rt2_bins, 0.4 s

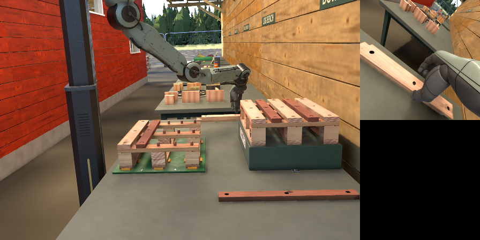R 707 336 69, 0 0 -100, 22 98 0, 67, tips 19 13 148, 27 99 150, 5 99 150, -16 100 146. Base. Camera -9 -1483 459, 20 95 -22, 98 -21 -5

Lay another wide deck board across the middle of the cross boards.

0 128 128 126 128 128 128 106 128 128 128 128 128 128 128 128 128 128 128 128 128 128 128
